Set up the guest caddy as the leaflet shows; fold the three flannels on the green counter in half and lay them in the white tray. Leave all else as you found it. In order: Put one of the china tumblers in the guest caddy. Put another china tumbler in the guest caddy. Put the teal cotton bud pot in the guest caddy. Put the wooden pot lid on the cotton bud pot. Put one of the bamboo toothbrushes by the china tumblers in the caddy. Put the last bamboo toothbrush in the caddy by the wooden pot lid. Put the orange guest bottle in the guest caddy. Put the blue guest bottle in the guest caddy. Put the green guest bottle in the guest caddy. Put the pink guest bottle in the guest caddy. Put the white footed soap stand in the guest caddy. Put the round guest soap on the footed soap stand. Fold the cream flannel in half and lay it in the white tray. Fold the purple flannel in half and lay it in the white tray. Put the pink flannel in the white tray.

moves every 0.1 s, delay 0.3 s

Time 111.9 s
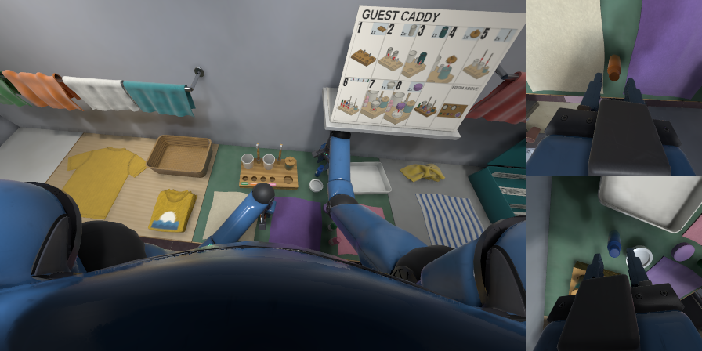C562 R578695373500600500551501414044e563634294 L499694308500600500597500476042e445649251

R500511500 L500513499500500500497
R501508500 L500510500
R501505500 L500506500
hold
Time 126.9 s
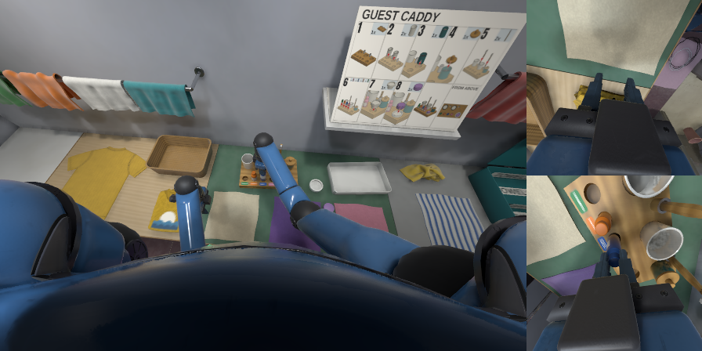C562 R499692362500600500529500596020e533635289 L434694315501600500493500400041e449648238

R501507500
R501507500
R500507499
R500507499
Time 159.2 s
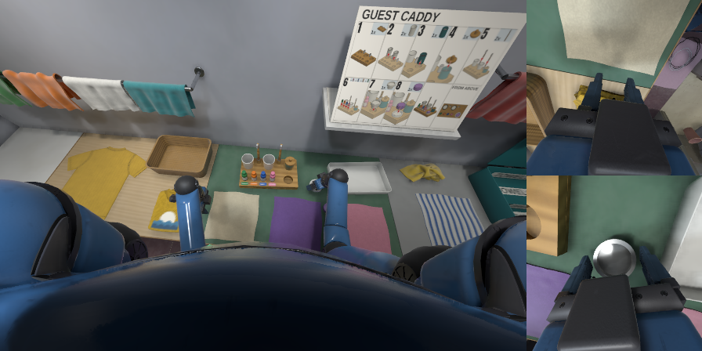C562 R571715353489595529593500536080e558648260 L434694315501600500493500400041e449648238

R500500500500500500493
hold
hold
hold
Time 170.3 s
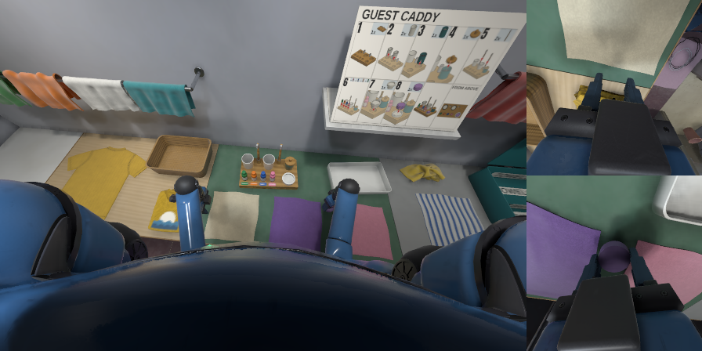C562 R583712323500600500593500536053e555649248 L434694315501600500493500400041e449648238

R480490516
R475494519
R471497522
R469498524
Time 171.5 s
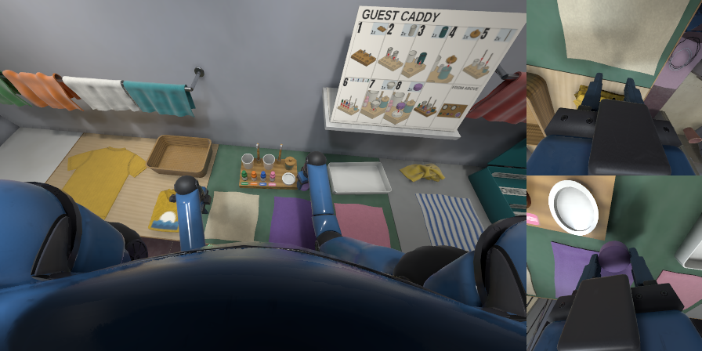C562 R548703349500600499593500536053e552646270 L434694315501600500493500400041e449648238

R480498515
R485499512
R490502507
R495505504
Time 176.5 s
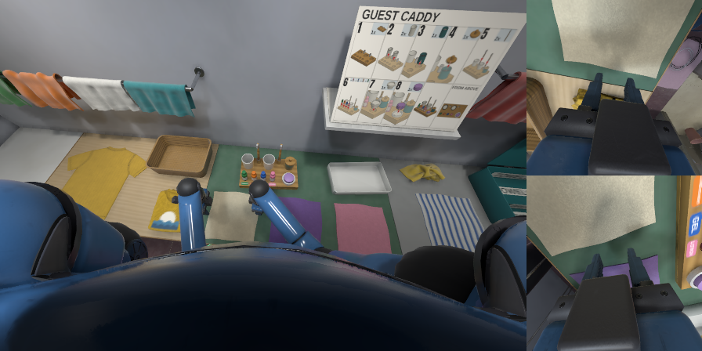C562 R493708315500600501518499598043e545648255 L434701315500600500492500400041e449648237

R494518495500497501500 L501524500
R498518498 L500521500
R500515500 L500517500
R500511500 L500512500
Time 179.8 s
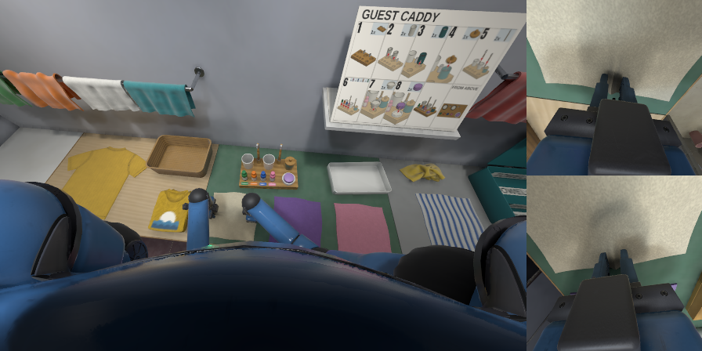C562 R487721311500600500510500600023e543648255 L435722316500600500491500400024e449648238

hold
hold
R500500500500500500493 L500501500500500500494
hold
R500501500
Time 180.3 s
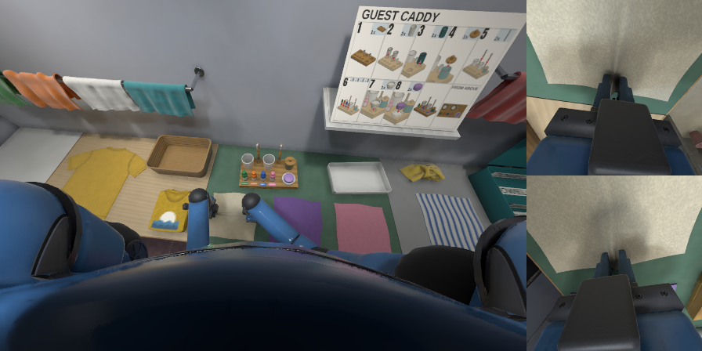C562 R487722311500600500510500600018e543648255 L435722316500600500491500400017e449648238

hold
R500501500500500500497 L500501500500500500496
R500501500500500500504
hold
hold
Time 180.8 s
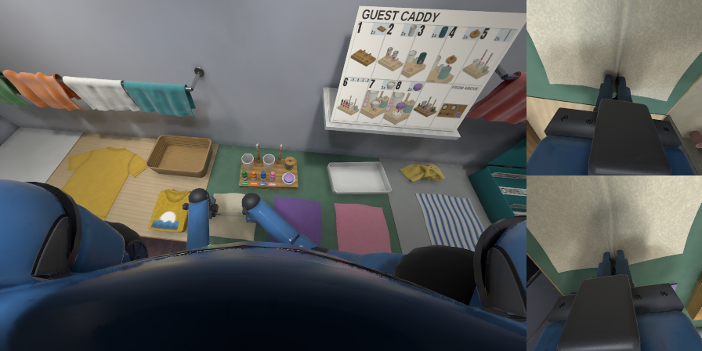C562 R487722311500600500510500600007e543648255 L435722316500600500491500400007e449648238

R500500500499500499490
hold
R500501500500500500500
L500501499
hold
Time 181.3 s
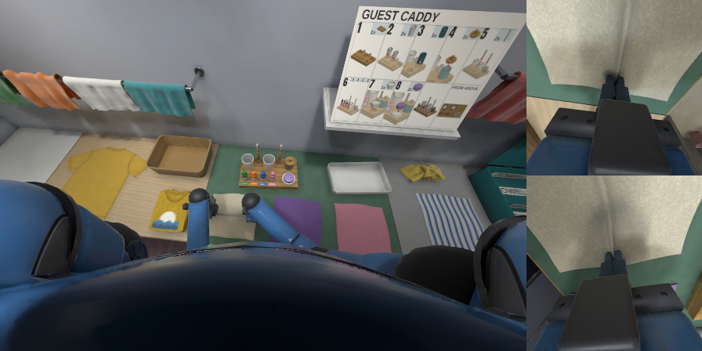C562 R487721311500600500510500600004e543648256 L435722316500600500491500400007e449648238

hold
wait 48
R500498500 L500499499
R500496500 L500496499
R500492500 L500492499
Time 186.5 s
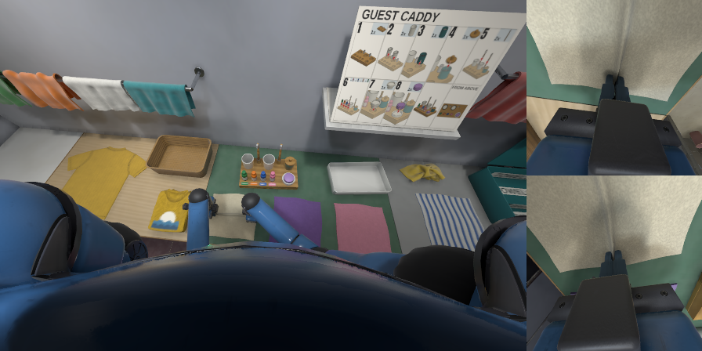C562 R487722311500600500510500600004e543648255 L435722316500600500491500400007e449648238

R500487500 L500488500
R501483500 L500483500500500500495
R500480500 L500480500
R500477500 L500477500
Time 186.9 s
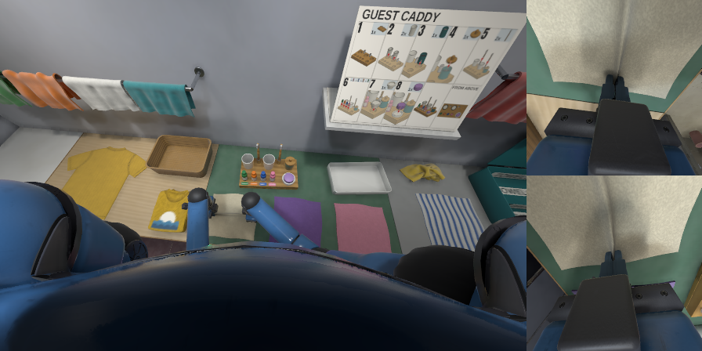C562 R487719310500600500510500600004e543648255 L435719315500600500491500400007e449648237

R500474500 L500474500
R500473501 L500473500
R501473501 L501474500
R503474502501500500500 L503474501501500500500
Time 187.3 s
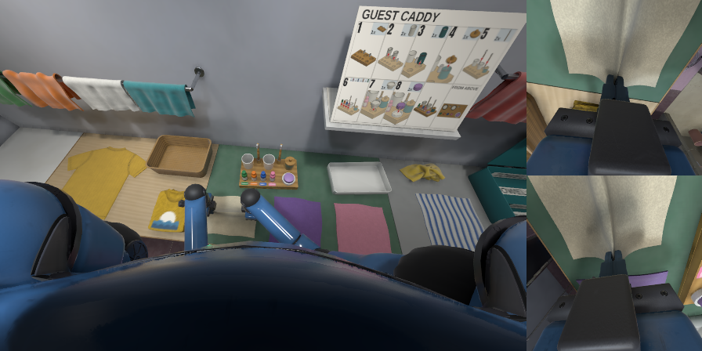C562 R487708310500600500510500600004e544648254 L435708316500600500490500400004e449648237

R505476503502500500500 L505475502502500500500
R509477504503499499500 L509477504503500499500
R513478506505499499500 L512479506505499499500
R516480509506500499500 L516480508506499500500
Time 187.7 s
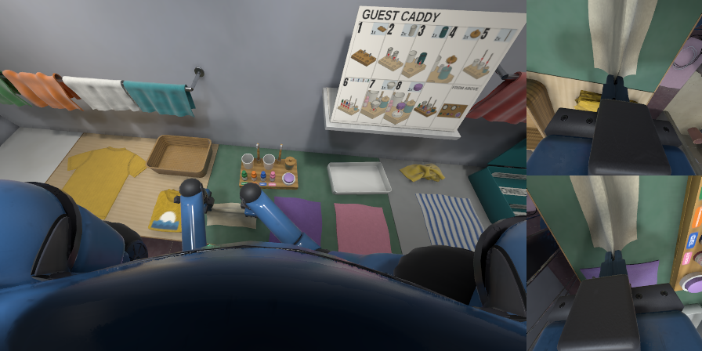C562 R488696311499600502510498600004e544648254 L436696316500600502490502400004e449648236

R519483510507499499500 L519482509507499499500
R519485510508499499500 L518485509507499499500
R516488509507499499500 L516488508507500499500
R513490508505500499500 L514490506506500499500
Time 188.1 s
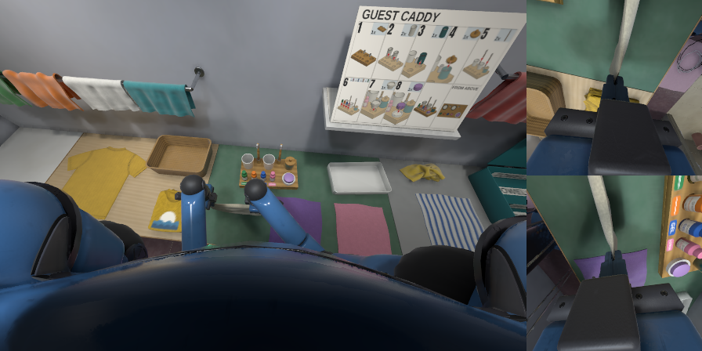C562 R495687315500599510508490599004e547649252 L443687319500599511492511401004e447648235

R511492507505500499500 L511492505505499499500
R508495504 L507495504
R505497502502500500500 L504497502502500500500
R502498502 L502498501
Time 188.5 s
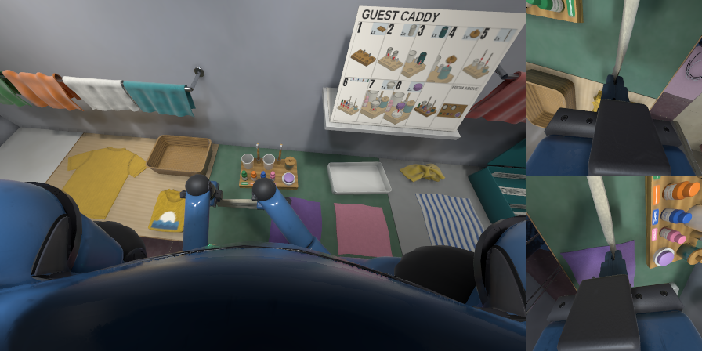C562 R501683318501598518508482598004e549649250 L449683322501598518492518402004e446648234

hold
hold
hold
hold
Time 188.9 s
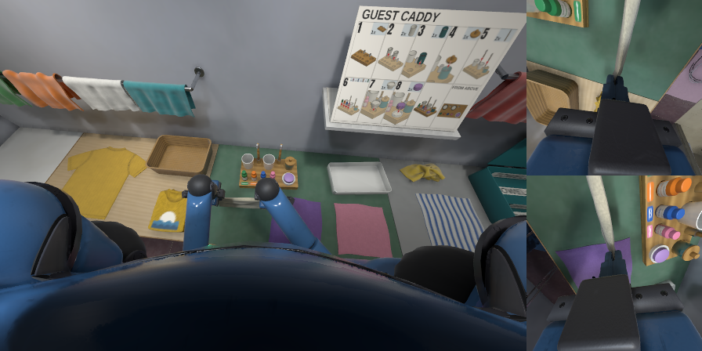C562 R503682319501598520507480598004e550649249 L450682323501598521493521402004e445648234

hold
hold
hold
hold
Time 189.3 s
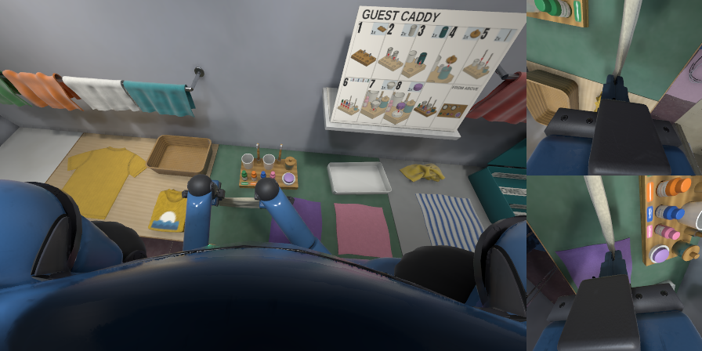C562 R503682319501598520507480598004e550649249 L450682323501598521493521402004e445648234

hold
hold
B500497500
B499491500
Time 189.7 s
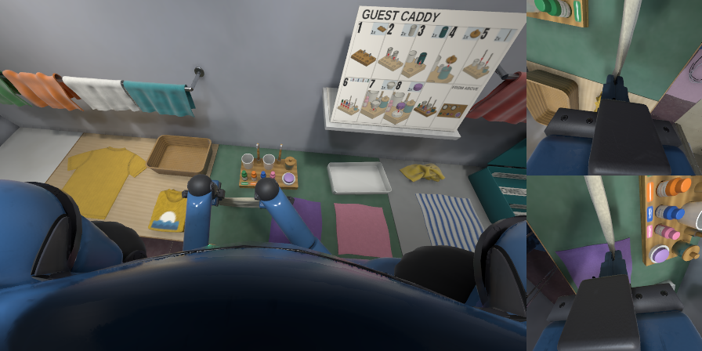C562 R503682319501598520507480598004e550649249 L450682323501598521493521402004e445648234

B499482500
B499474500
B499466500
B498460500
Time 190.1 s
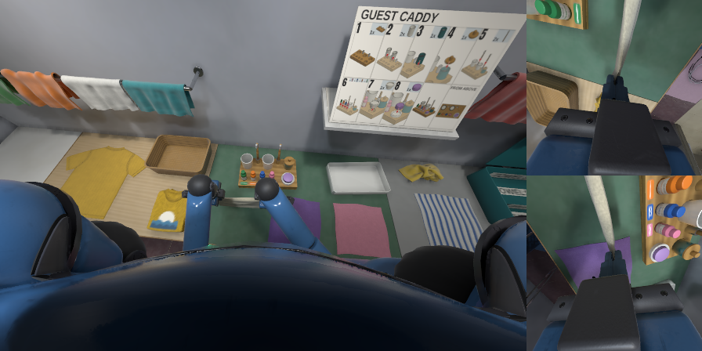C562 R504682319502598520507480598004e551649249 L451682323502598521493521402004e446648234

B498455500
B497451500
B497447501
B498445501
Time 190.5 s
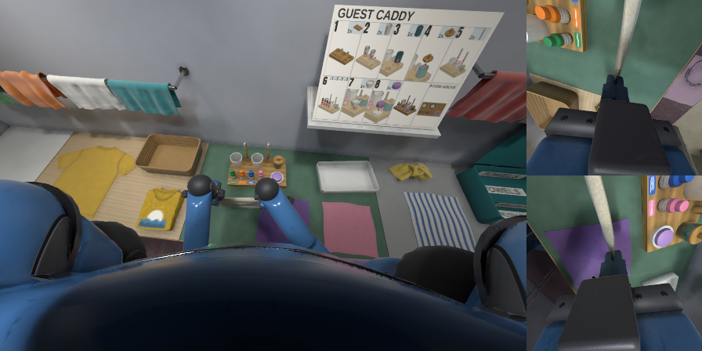C562 R503682319501598520507480598004e550649249 L450682323501598521493521402004e445648234

B498445500
B497445500
B497447500
B498450500
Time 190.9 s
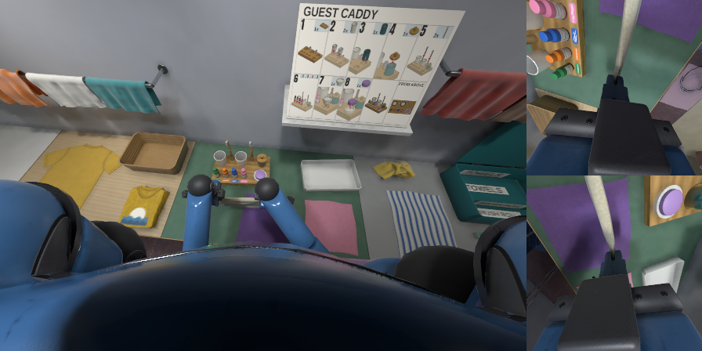C562 R503682319501598520507480598004e550649249 L450682323501598521493521402004e445648234

B498454500
B498459500
B498466500
B499474500
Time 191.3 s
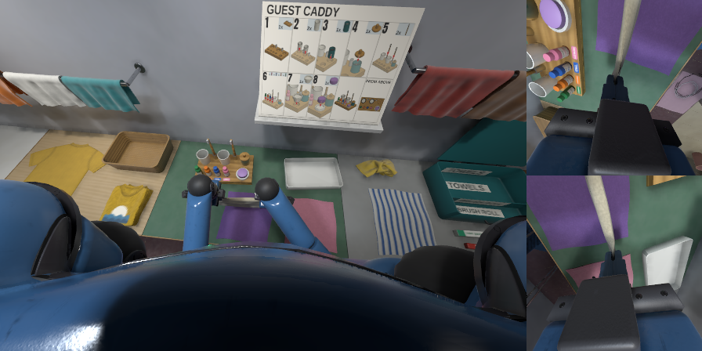C562 R503682319501598520507480598004e550649249 L450682323501598521493521402004e444648234

B499481500
B500489500
hold
hold
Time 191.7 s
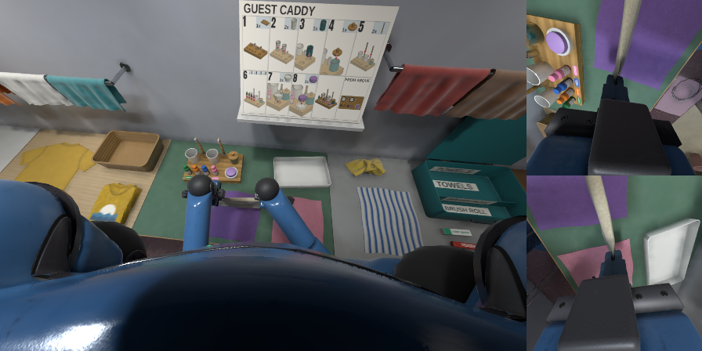C562 R502682319501598520508480598004e548649249 L450682323501598521493521402004e443648234

hold
hold
hold
hold
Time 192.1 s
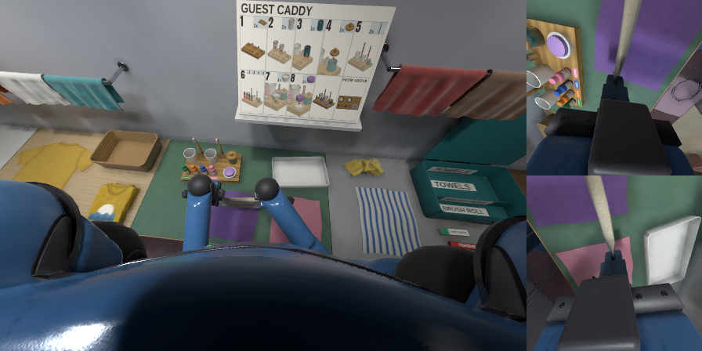C562 R503682319501598520507480598004e551649249 L451682323501598521493521402004e445648234

hold
hold
hold
hold
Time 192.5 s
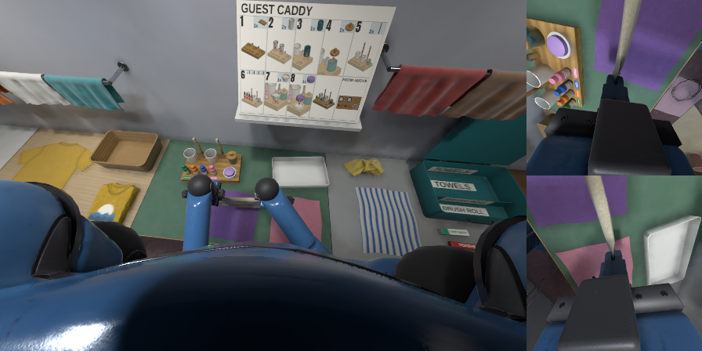C562 R503682319501598520507480598004e550649249 L450682323501598521493521402004e445648234

hold
hold
hold
R502500500 L502500500
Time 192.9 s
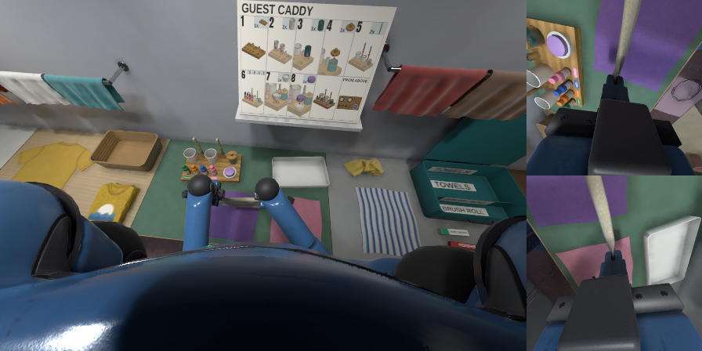C562 R503682319501598520507480598004e550649249 L450682323501598521493521402004e445648234

R504500501 L504500501
R508499503501500500500 L508499502501500500500
R512499504 L512499503501499500500
R517499504501499500500 L516499504501499500500
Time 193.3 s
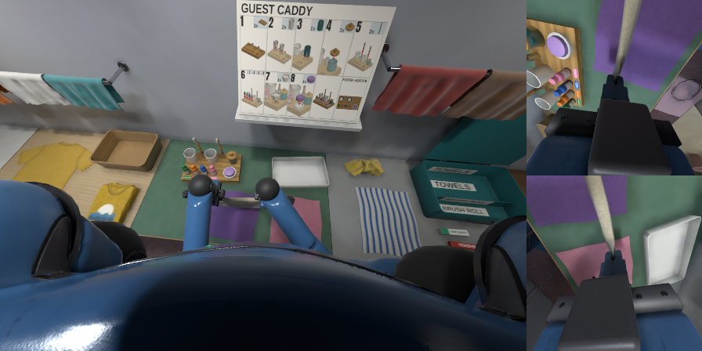C562 R503682319501598520507480598004e550649249 L451682323501598521493521402004e445648234

R520499505502499500500 L520499504502499500500
R524499506502499499500 L523499505
R527499508502499499500 L526498506502499499500
R531499509502499500500 L531498507502499499500
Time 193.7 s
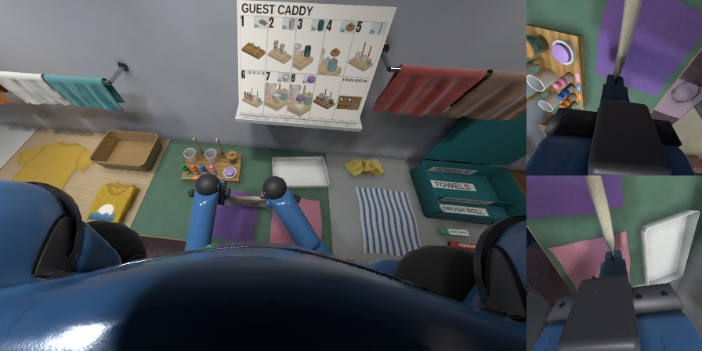C562 R510681321501598521507479597004e552649247 L457682324501598522494522403004e444648236

R534499509503499500500 L534499508502499500500
R537499511503499499500 L537499508503499500500
R540499512503499499500 L540498508503499499500
R541498512503498499500 L541498509503499499500
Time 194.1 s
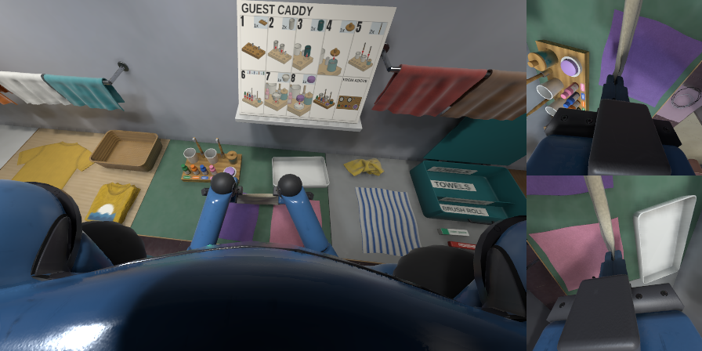C562 R522681325500597524505476597004e555649243 L470681327500597525495525403004e442649241

R541498511503498499500 L541498510503498499500
R541498511503499499500 L541498509503498499500
R541499512503499499500 L541498509503499500500
R539499512503499499500 L539498510503499500500
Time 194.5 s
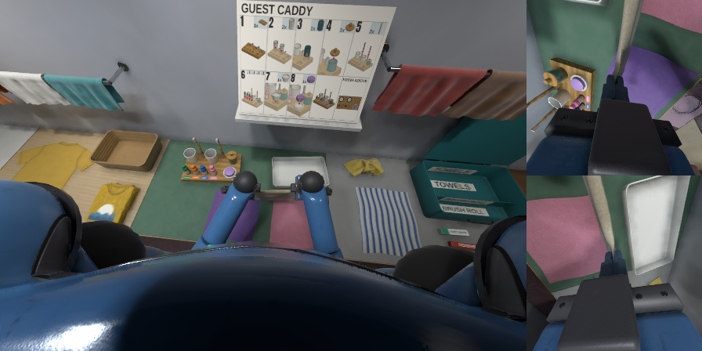C562 R540680330500596528502472596004e555649239 L487681331500596529497529404004e445649250

R536499513503499499500 L536498511503499499500
R531499517504499500500 L531499515503499499500
R527499520504499500500 L527500518503499500500
R524499523504499499500 L523500523504499500500
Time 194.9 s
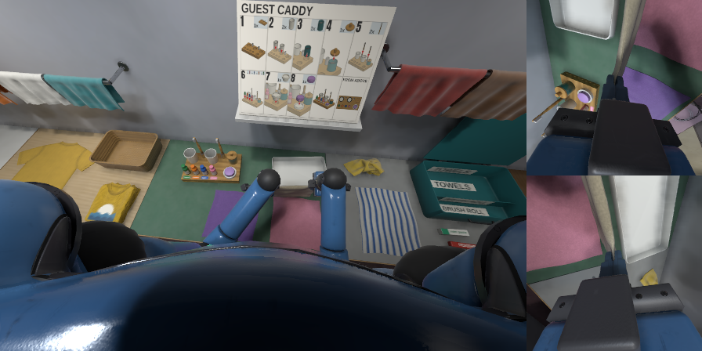C562 R558680335500595532501468595004e554649240 L505680335499595533499533405004e453649259

R520499527505500499500 L520500526505500499500
R517500531506500500500 L517500530506500499500
R514501532506500500500 L513500532506500500500
R511502531505500500500 L510501531505500500500
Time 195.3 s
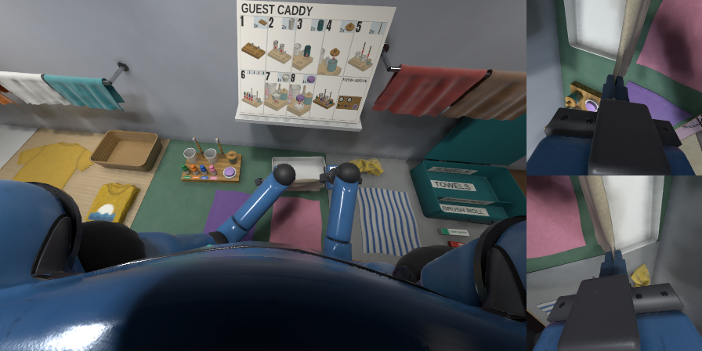C562 R571680346499592538499462592004e555649249 L518680346499592538501538408004e463646269

R509503529504500500500 L508502529505500500500
R506503526504500499500 L506503527504500500500
R504504524503500499500 L504505525503500500500
R502506523502500500500 L502506523
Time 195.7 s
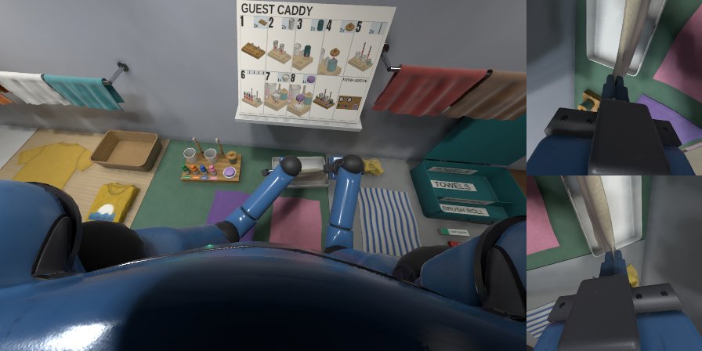C562 R576681360499590544499456590004e557648259 L523681359499589545501545411004e469643276

R501507522502500500500 L501507522502501500500
R501508522502500500500 L500508523
R500508522 L499508522502500500500
R499508522501500500500 L499508522
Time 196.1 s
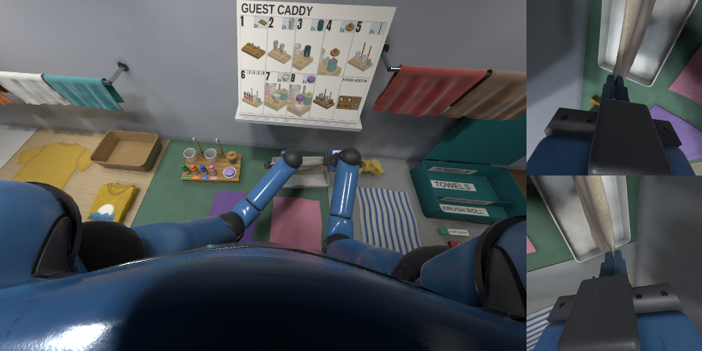C562 R577684371499588547499453588004e559646267 L525684370499588547500547412004e473640282

R499508522502500500500 L499509522
R500508521 L500508521501500499500
R500507519 L500506519
R500505516 L500505515501500500500
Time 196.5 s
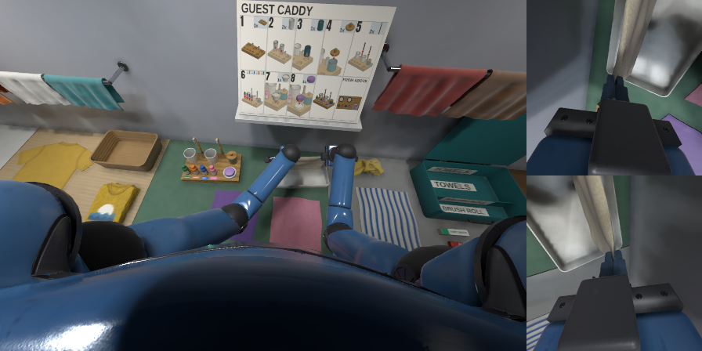C562 R577687380499588548499452588004e560645273 L525688379499587549500549413004e475637287

R500504512501500500500 L499504512
R500503508 L499503508501500500500
R500501505 L500502505
R500500502
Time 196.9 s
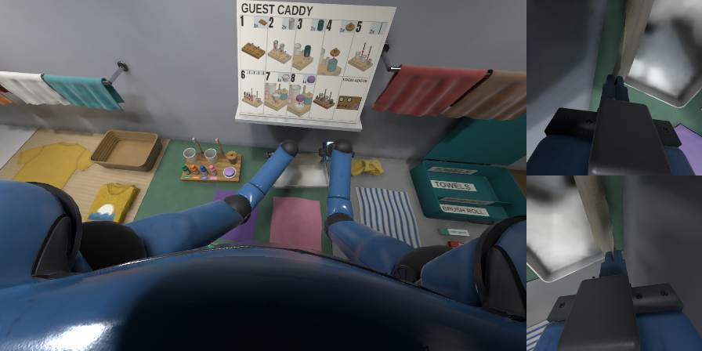C562 R577691388499587549499451587004e561641281 L525691388499587549501549413004e478633294

hold
hold
hold
hold
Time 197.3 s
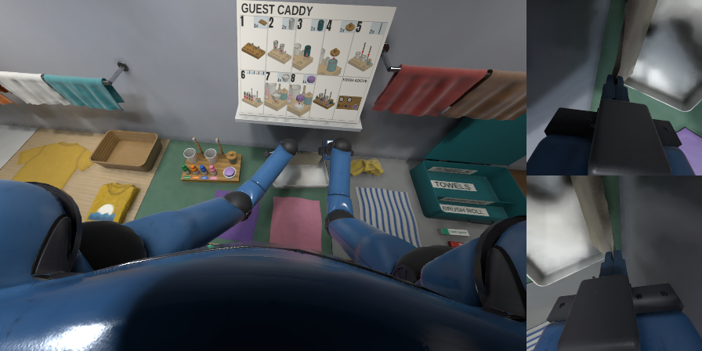C562 R577692390499587549499451587004e562641283 L525692389499587550501550413004e478632296

hold
hold
hold
hold
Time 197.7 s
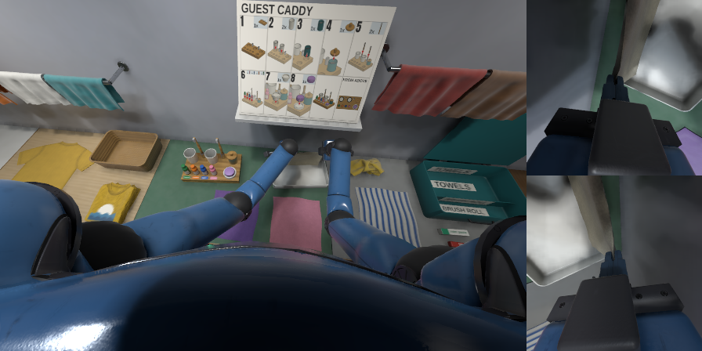C562 R577692390499587549499451587004e562641282 L525692389499587550501550413004e478632296

hold
hold
hold
hold
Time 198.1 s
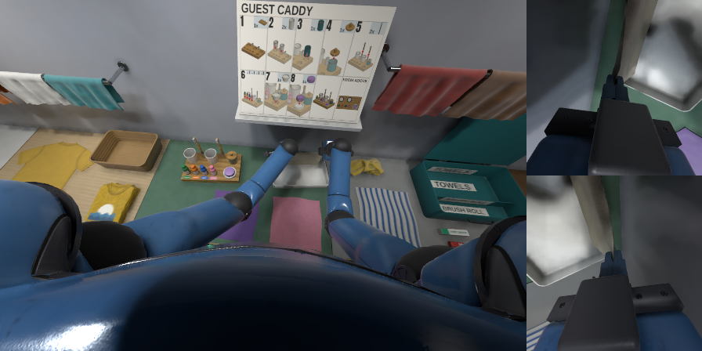C562 R577692390499587549499451587004e562641283 L525692389499587550501550413004e478632296

hold
R500499498 L500499498
R500499496 L500499496
R500500493 L500500493
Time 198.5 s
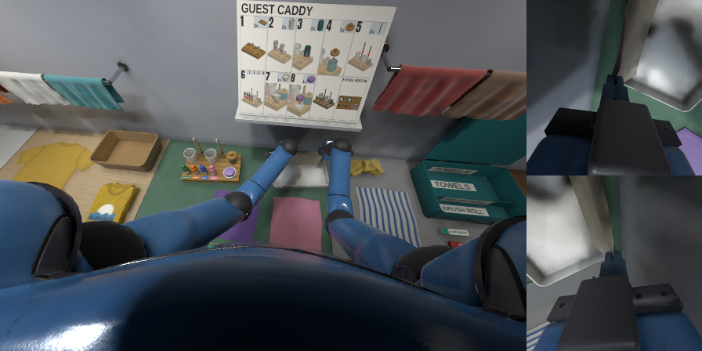C562 R577692390499587549499451587004e562641282 L525692389499587550501550413004e478632296

R500500491500500500500 L499500491
R500500489499500500500 L499501489499500500500
R500501487 L500502487
R500505487499500500500 L500505488499500500500
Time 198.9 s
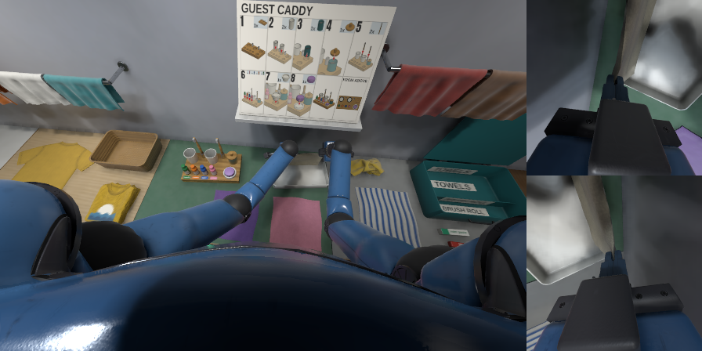C562 R577692387499587549499451587004e561642280 L525691386500587550501550413004e477634293

R500508488499500500500 L500508488
R501510489499500500500 L500509488499500500500
R501510488499500500500 L500510488498500500500
R500511488498500500500 L500512488
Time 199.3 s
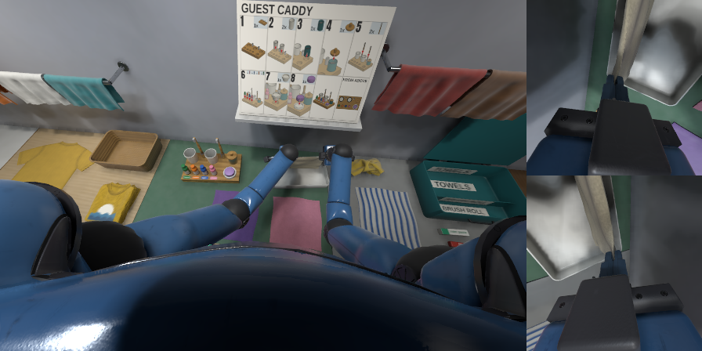C562 R577694382499588547499453588004e561644276 L525694381500588548501548412004e476636290

R500512488 L500512488499500500500
R500512488498500499500 L500512488498500500500
R500512488 L500512488498500500500
R500512488498500500500 L500513488498500500500
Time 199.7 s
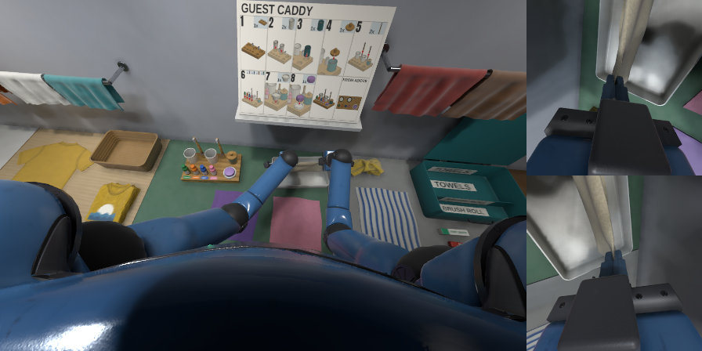C562 R577698377499589546499454589004e560645273 L525698376500589546501546411004e475637288

R500512488498500500500 L500512488498500500500
R500512489498500500500 L500511489498500500500
R500511490498500500500 L500511490498500500500
R500511490497500500500 L500512490497500500500
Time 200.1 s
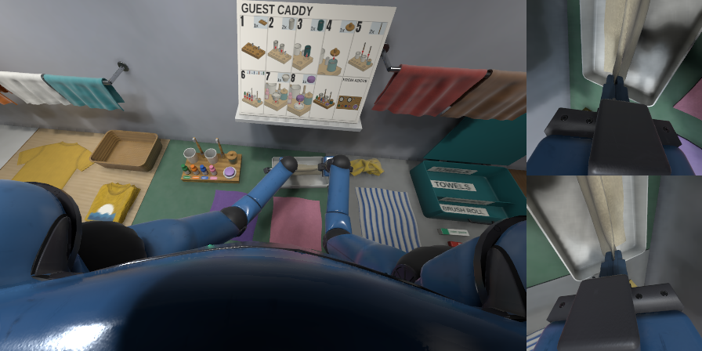C562 R577704372499590543499457590004e560646269 L525704371499590543501543410004e474638285

R500512490497500500500 L500512490497500500500
R500512491498500500500 L500511491498500500500
R500511491498500500500 L499511492498500500500
R500510493497500500500 L499510493497500500500
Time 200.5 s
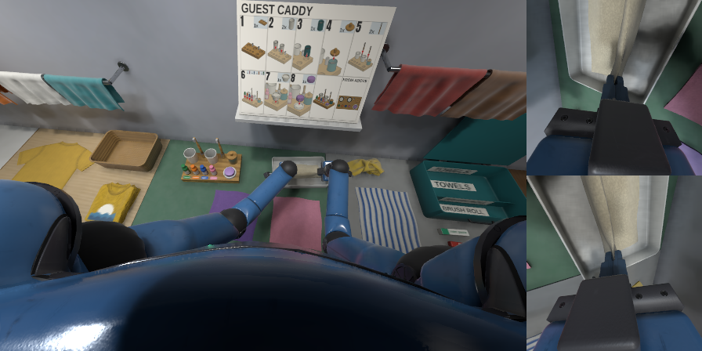C562 R577709367499592540499460592004e559646267 L525709366499592540501540408004e474639284

R500509495 L500509494
R500508496498500500500 L501509495498500500500
R500508496498500500500 L500509496498500500500
R500506497498500500500 L500506497498500500500
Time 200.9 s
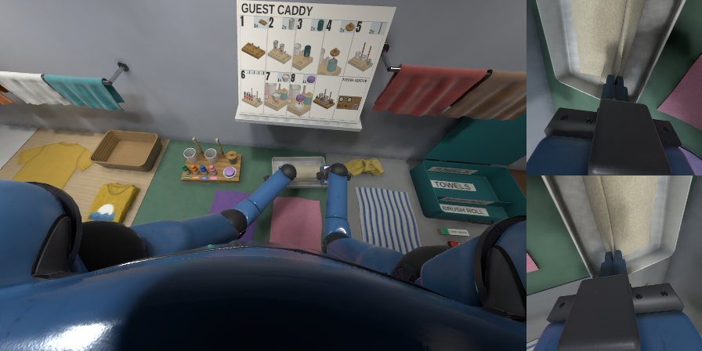C562 R577715364499593536499464593004e559647266 L525714363499593537501537407004e474639283

R500504498 L500504498
hold
hold
R500500499
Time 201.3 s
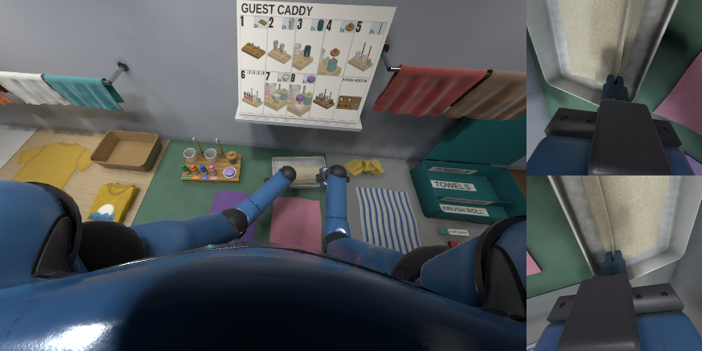C562 R577718362499594534499466594004e559647266 L525718361499594534501534406004e474639284

hold
hold
R500499499499500500500 L499499499499500500500
R500497499498500500500 L499498498498500500500
R500495498497500499500 L500496497497500500500
